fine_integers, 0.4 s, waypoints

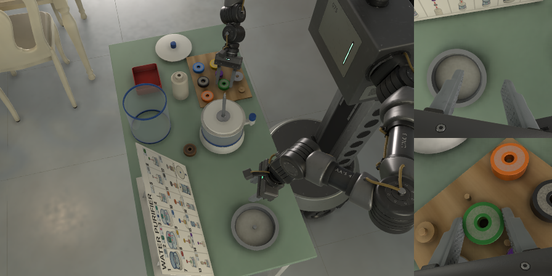R 428 -219 746, 32 56 -77, 87 -50 0, 50. L 497 348 942, 32 -13 -94, -38 -92 0, 50. Camera 750 748 2077, -12 -47 -87, -97 25 0
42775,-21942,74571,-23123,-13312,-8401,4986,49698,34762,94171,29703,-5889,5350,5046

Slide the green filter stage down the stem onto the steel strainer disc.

44811,-15393,87268,-23120,-13314,-8401,3903,49699,34762,94172,29703,-5890,5351,5046
